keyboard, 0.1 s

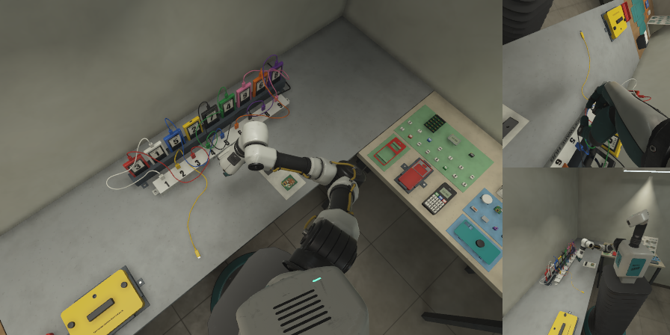R -49 975 413, -2 90 44, -70 30 -65, 7, tips 18 31 107, 18 63 108, 6 43 74, -10 40 67, -21 39 60. Base. Camera 1143, 1 93 38, 100 -1 0

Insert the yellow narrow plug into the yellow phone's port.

B 6 26 0.0
